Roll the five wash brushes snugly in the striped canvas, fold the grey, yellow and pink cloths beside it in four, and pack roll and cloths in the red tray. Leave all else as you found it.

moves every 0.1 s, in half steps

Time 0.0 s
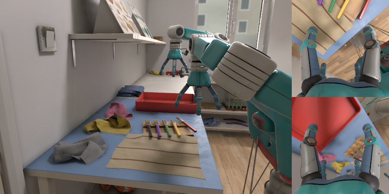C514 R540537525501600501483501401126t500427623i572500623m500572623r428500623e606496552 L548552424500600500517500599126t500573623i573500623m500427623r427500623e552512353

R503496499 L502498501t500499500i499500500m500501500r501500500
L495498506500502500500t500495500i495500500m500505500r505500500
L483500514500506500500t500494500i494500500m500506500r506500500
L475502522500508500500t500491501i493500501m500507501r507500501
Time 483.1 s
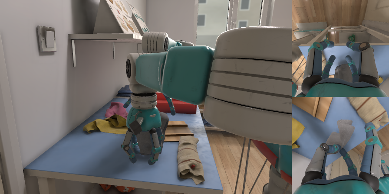C514 R507553410494600501481500402000t500493620i576500622m500506619r415500618e540506475 L501565363500600500419500442044t500529623i529500623m500471623r471500623e530509297

hold
hold
hold
hold
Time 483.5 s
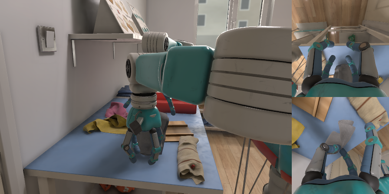C514 R506553410494600501481500402000t500493620i576500622m500506619r415500618e540506475 L501565363500600500419500442044t500529623i529500623m500471623r471500623e530509297

hold
hold
hold
hold
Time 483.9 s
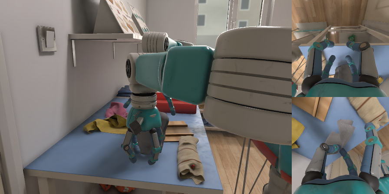C514 R506553410494600501481500402000t500493620i576500622m500506619r415500618e540506475 L501565363500600500419500442044t500529623i529500623m500471623r471500623e530509297

hold
hold
hold
hold
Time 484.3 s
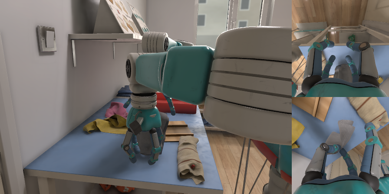C514 R506553410494600501481500402000t500493620i576500622m500506619r415500618e540506475 L501565363500600500419500442044t500529623i529500623m500471623r471500623e530509297

hold
hold
hold
hold
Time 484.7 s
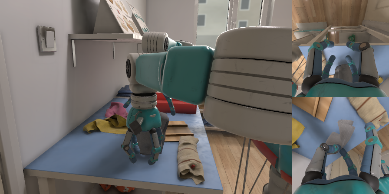C514 R506553410494600501481500402000t500493620i576500622m500506619r415500618e540506475 L501565363500600500419500442044t500529623i529500623m500471623r471500623e530509297

hold
hold
hold
hold
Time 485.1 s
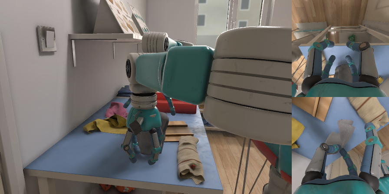C514 R506553410494600501481500402000t500493620i576500622m500506619r415500618e540506475 L501565363500600500419500442044t500529623i529500623m500471623r471500623e530509297

hold
hold
hold
hold
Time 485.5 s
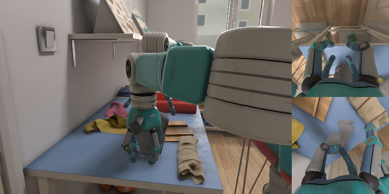C514 R506553410494600501481500402000t500493620i576500622m500506619r415500618e540506475 L501565363500600500419500442044t500529623i529500623m500471623r471500623e530509297

hold
hold
hold
hold
R501490507498516499500
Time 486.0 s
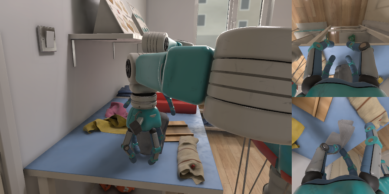C514 R507553410494600501480500402000t500493620i576500622m500506619r415500618e540506475 L501565363500600500419500442044t500529623i529500623m500471623r471500623e530509297

R501484513496530498500
R501484518496536498500
R503488517498538499500
R503492517498540499500
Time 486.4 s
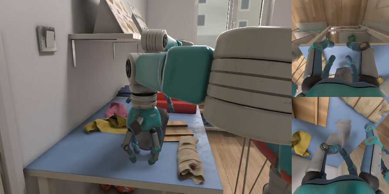C514 R507550414495600501454499411000t500493620i576500622m500506619r415500618e541505478 L501565363500600500419500442044t500529623i529500623m500471623r471500623e530509297

R503492517497538501500
R503492517497538501500e504490515
R503492517498538499500e506488516
R503492517498538499500
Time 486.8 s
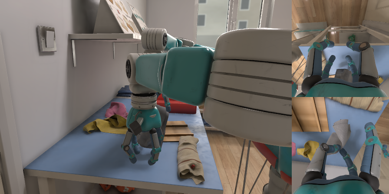C514 R507549417496600500431497428000t500493620i576500622m500506619r415500618e542504482 L501565363500600500419500442044t500529623i529500623m500471623r471500623e530509297

R503494517497538501500
R503494519497538501500
R503494519498538499500
R503494517498538499500
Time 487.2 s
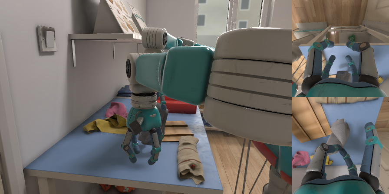C514 R507549421495600500414496450000t500493620i576500622m500505619r415500618e543503485 L501565363500600500419500442044t500529623i529500623m500471623r471500623e530509297

R503496517500538500500
R503496517500538500500
R503494517497538501500
R505494518497538501500
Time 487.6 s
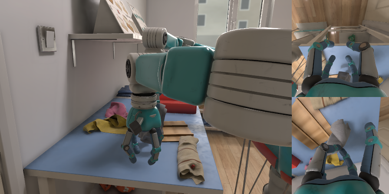C514 R507548425495600501403495476000t500492620i576500622m500505619r415500618e544502488 L501565363500600500419500442044t500529623i529500623m500471623r471500623e530509297

R505496518497538501500
R503498517498538499500e508492517
R503498517498536499500
R503496517497538501500
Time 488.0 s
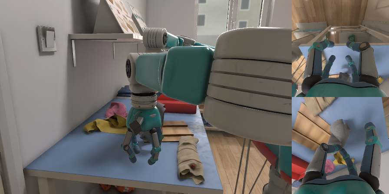C514 R508548429495600501400495504000t500492620i576500622m500505619r415500618e545501492 L501565363500600500419500442044t500529623i529500623m500471623r471500623e530509297

R503496519497538501500
R503498519498538499500
R503498517498538499500
R503498517498538499500
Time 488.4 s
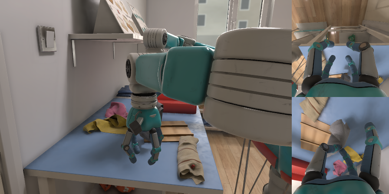C514 R508548432495600500406495532000t500492620i576500622m500505619r415500618e546501495 L501565363500600500419500442044t500529623i529500623m500471623r471500623e530509297

R503498517497538501500
R503500517497538501500
R503500517498536499500
R503500517498538499500
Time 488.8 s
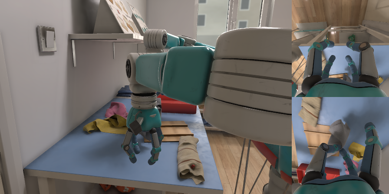C514 R508549436496600500418496557000t500492620i576500622m500505619r415500618e548501498 L501565363500600500419500442044t500529623i529500623m500471623r471500623e530509297

R503500517499538502500
R503500517499538502500e510490513
R503500517498538499500
R503500517498538499500
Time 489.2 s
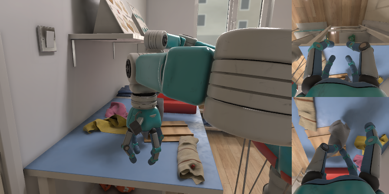C514 R509549440495600501438497578000t500492620i576500622m500505619r415500618e550499501 L501565363500600500419500442044t500529623i529500623m500471623r471500623e530509297

R503502517497538501500
R503502519497538501500
R503502519497538501500
R503502517498538499500
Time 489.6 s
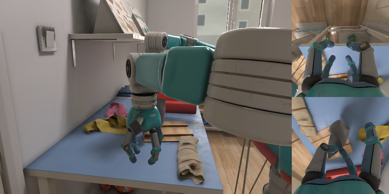C514 R509551444495600500462498593000t500492620i576500622m500505619r415500618e551499504 L501565363500600500419500442044t500529623i529500623m500471623r471500623e530509297

R503502517498538499500
R503500517497536501500
R503498517497536501500
R503496517498538499500
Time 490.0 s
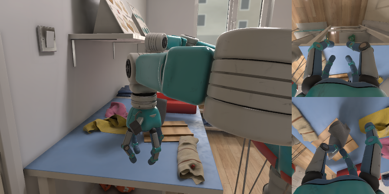C514 R509551447495600500489499599000t500492620i576500622m500505619r415500618e553499507 L501565363500600500419500442044t500529623i529500623m500471623r471500623e530509297

R503496517498538499500
R503496517499538502500e510492511
R504498519499536502500e510492511
R505506524498522499500e512498516
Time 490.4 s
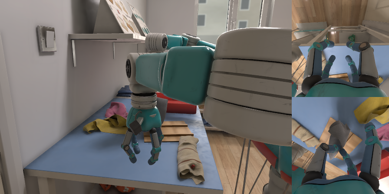C514 R509551451495600501516500599000t500492620i576500622m500505619r415500618e555498510 L501565363500600500419500442044t500529623i529500623m500471623r471500623e530509297

R507514529t500516489
R509518539500500500500
R511520544
R511518549
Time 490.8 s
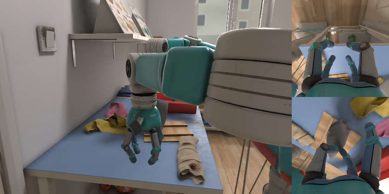C514 R511556460495600500517500599000t500492620i576500622m500505619r415500618e559500516 L501565363500600500419500442044t500529623i529500623m500471623r471500623e530509297

R510516551
R510514551
R511512553
R511510553
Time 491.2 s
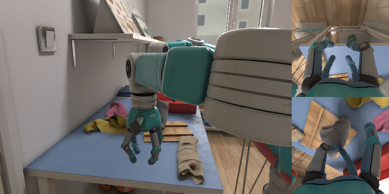C514 R513559471495600500517501599000t500492620i576500622m500505619r415500618e565502523 L501565363500600500419500442044t500529623i529500623m500471623r471500623e530509297

R511508555
R511508555
R513510554
R514512552
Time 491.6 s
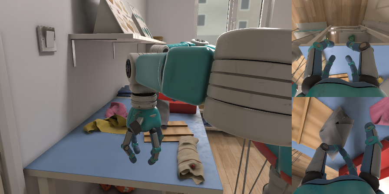C514 R515562483495600500517501599000t500492620i576500622m500505619r415500618e572504530 L501565363500600500419500442044t500529623i529500623m500471623r471500623e530509297

R510512551
R509518548e528498517
R510524546e526502516
R510530546502500501500
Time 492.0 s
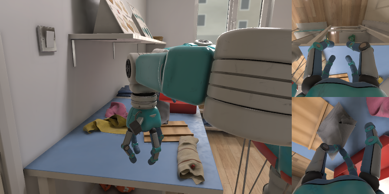C514 R517567493495600500517501599000t500492620i576500622m500505619r415500618e579504534 L501565363500600500419500442044t500529623i529500623m500471623r471500623e530509297

R510538546
R508544545
R509546543
R509548543
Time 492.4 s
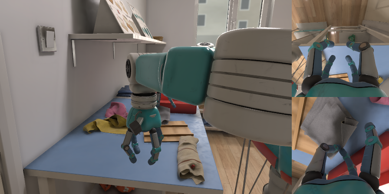C514 R518577503495600501517500599000t500492620i576500622m500505619r415500618e583508537 L501565363500600500419500442044t500529623i529500623m500471623r471500623e530509297

R509542539
R506526525
hold
hold
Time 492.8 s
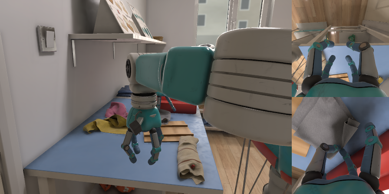C514 R519582508495600501517500599000t500492620i576500622m500505619r415500618e585510539 L501565363500600500419500442044t500529623i529500623m500471623r471500623e530509297

hold
hold
R503506508496502500500
R503514517492502499500
R505518522491500500500
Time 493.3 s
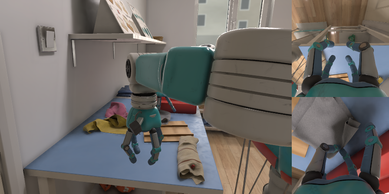C514 R519584509496600498517503598000t500492620i576500622m500505619r415500618e586511539 L501565363500600500419500442044t500529623i529500623m500471623r471500623e530509297

R505518518491500500500
R503518512
R503516508t500516490
R503512503t500511493i505500498m500486490r497500498
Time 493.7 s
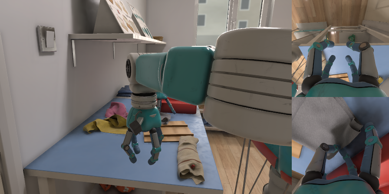C514 R520588512496600494518507598000t500492620i576500622m500505619r415500618e588513540 L501565363500600500419500442044t500529623i529500623m500471623r471500623e530509297

R502504501t500499500i513500493m500500499r495500496
Rt500490503i516500490m500512504r490500492
R501498498t500490503i514500490m500513505
R502496496t500487503i510500492m500516505r491500493
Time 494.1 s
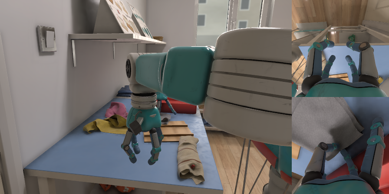C514 R520589512496600494518507598013t500486622i590500614m500512621r410500614e588513540 L501565363500600500419500442044t500529623i529500623m500471623r471500623e530509297

R500496496t500495501m500508502r494500495
R500494496t500495500m500506500r494500495
Rr497500497
Ri501500499
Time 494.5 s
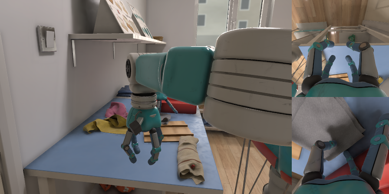C514 R520589511496600494517507598029t500479623i595500609m500521623r404500609e587513540 L501565363500600500419500442044t500529623i529500623m500471623r471500623e530509297

R503496499
Rr498500498
hold
R502496501t500499500m500501500
R502488501502498501500
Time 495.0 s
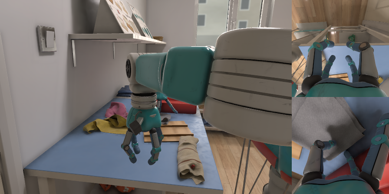C514 R520589511496600494517507598032t500477623i596500608m500523623r406500610e587513540 L501565363500600500419500442044t500529623i529500623m500471623r471500623e530509297

R502476501t500499500m500501500r497500497
R502458496504498502500t500499500m500501500
R501444492505500502500
R496434485509500504500
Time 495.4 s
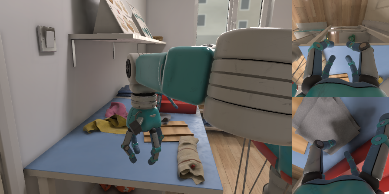C514 R520580510494600497517504599034t500476623i596500608m500524623r406500610e588510540 L501565363500600500419500442044t500529623i529500623m500471623r471500623e530509297

R493430477509500504500e490468489
R486432468505500502500e485474489
R483440464503502503500e478480486
R489464475e484492491
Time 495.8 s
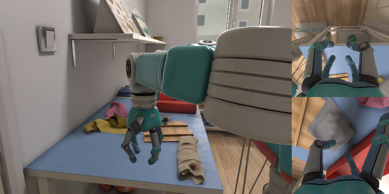C514 R516567504491600502517500599034t500476623i596500608m500524623r406500610e586505538 L501565363500600500419500442044t500529623i529500623m500471623r471500623e530509297

R496486489
hold
hold
R493496482500484500500
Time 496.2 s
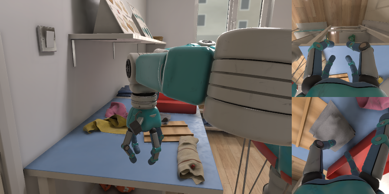C514 R516566503491600501516500599034t500476623i596500608m500524623r406500610e585505537 L501565363500600500419500442044t500529623i529500623m500471623r471500623e530509297

R483494464501470498500
R476492455501464498500
R476494456501466498500
R475496458503466499500
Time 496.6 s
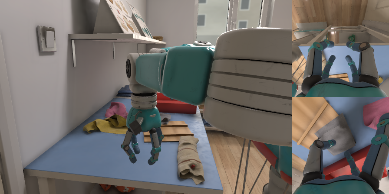C514 R511566494493600500491499600034t500476623i596500608m500524623r406500610e578506534 L501565363500600500419500442044t500529623i529500623m500471623r471500623e530509297

R474496460503466499500
R471496461501466498500
R471496461501464498500
R471498463500464500500
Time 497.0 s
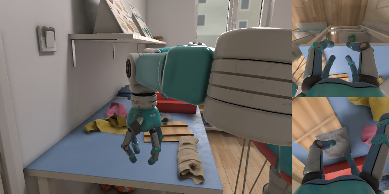C514 R505565485494600499465499594034t500476623i596500608m500524623r406500610e569507528 L501565363500600500419500442044t500529623i529500623m500471623r471500623e530509297

R469500462500466500500
R468502464503466499500e461502465
R468502464503466499500
R468502464501466498500
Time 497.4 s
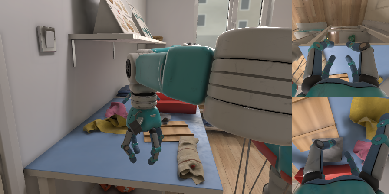C514 R498566478496600499442498582034t500476623i596500608m500524623r406500610e561508521 L501565363500600500419500442044t500529623i529500623m500471623r471500623e530509297

R467504466501466498500
R467504466502466501500
R467506466502466501500
R466508468501466498500
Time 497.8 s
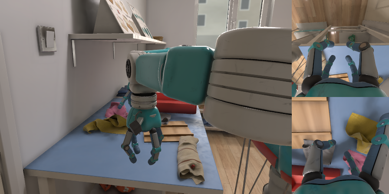C514 R490568470497600499423499564034t500476623i596500608m500524623r406500610e554511513 L501565363500600500419500442044t500529623i529500623m500471623r471500623e530509297

R466510468501466498500
R466512468503466499500
R467514470503464499500
R468516473501466498500
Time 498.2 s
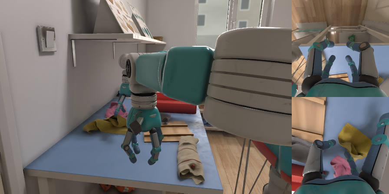C514 R483572464499600499409499543034t500476623i596500608m500524623r406500610e547514502 L501565363500600500419500442044t500529623i529500623m500471623r471500623e530509297

R468520473500466500500
R470526474502466501500
R471530476502470501500
R476534481500482500500
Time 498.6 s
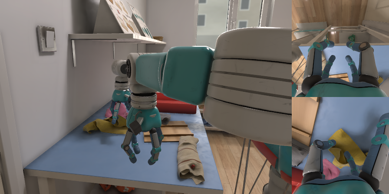C514 R476578458500600499402500521034t500476623i596500608m500524623r406500610e542519492 L501565363500600500419500442044t500529623i529500623m500471623r471500623e530509297

R481538485500494500500
R487542490
R492542494
R496532498
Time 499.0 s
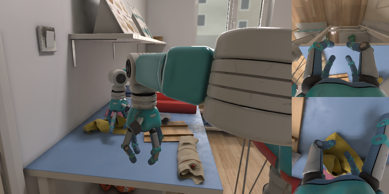C514 R474587456500600499402500520034t500476623i596500608m500524623r406500610e540525485 L501565363500600500419500442044t500529623i529500623m500471623r471500623e530509297

R500522500
R500514500
R502510501
R503506499
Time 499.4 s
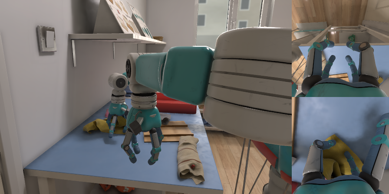C514 R473591456500600500402500520034t500476623i596500608m500524623r406500610e540527484 L501565363500600500419500442044t500529623i529500623m500471623r471500623e530509297

R503502499
hold
hold
hold
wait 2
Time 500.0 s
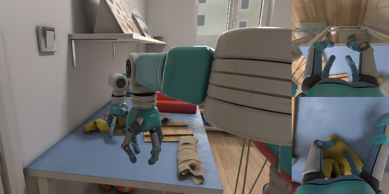C514 R473591456500600500402500520034t500477623i596500608m500524623r406500610e540527484 L501565363500600500419500442044t500529623i529500623m500471623r471500623e530509297

R505504485e497496492
R507506470
R509506460t500498501
R511504457498500499500
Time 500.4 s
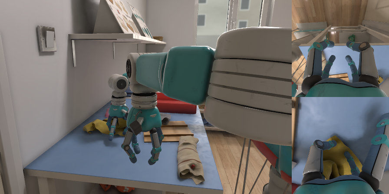C514 R474591451499600500402500520031t500478622i596500608m500523623r406500610e540527482 L501565363500600500419500442044t500529623i529500623m500471623r471500623e530509297

R511504457m500501501
R511504457498498499500t500496501
R511504457
R511504457t500496501m500502501
